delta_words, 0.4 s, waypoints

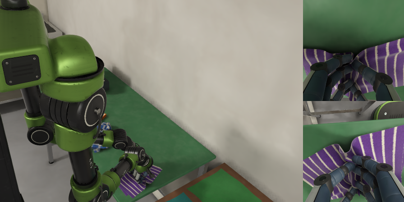R 37 1053 970, -7 99 10, -79 0 -61, 0, tips 0 -5 145, 12 6 146, -12 3 147. L -5 1053 1026, 8 99 -9, 78 -1 62, 0, tips 0 4 145, 12 -10 145, -12 -6 147. Base. Camera 1071, 4 52 85, 100 -9 0

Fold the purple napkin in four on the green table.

R up 6 near 1 tipaway 0 open 14t500483500i500516501m500514499 L left 1 down 3 away 1 tipaway 0t500472481i500519490m500524487 B500500500
